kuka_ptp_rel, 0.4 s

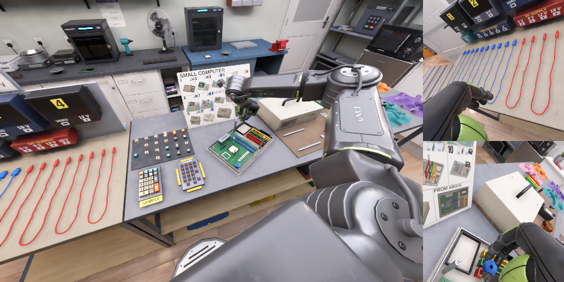R joints 106 58 -118 96 -116 92 -62, 499 -433 134, 0 0 -100, 18 -98 0, 13, tips 15 33 124, 24 62 125, 6 61 125, -10 43 56, -22 42 51. L joints -11 67 40 129 55 -104 48, 349 469 220, 0 0 -100, -82 -57 1, 96, tips 15 12 123, 21 -106 124, 4 -106 125, -13 -107 122, -28 -104 102. Torso joints 464. Base. Head -28 48. Camera 91 -37 571, 59 -32 -74, -47 -88 0

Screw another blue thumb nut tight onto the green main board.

R: PTP_REL {A1 -4.54, A2 -8.69, A3 2.65, A4 -3.63, A5 7.46, A6 8.10, A7 18.27}
R: GRIP(0.0)
L: PTP_REL {A1 -0.04, A2 -0.11, A3 0.17, A4 0.09, A5 0.00, A6 -0.10, A7 -0.07}
